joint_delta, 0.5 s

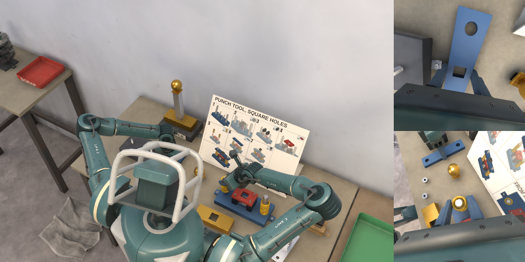R joints 125 33 -130 122 -69 22 -4, 400 -13 128, 15 60 -79, 97 -25 0, 34. L joints 104 57 -121 111 90 -70 52, 420 269 15, 1 1 -100, -2 -100 -1, 54. Torso joints 317. Base. Camera -396 -442 1429, 55 38 -75, 52 -85 -5

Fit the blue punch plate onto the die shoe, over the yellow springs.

R442497496495384481573466 L499499500499500500500490 B500500500
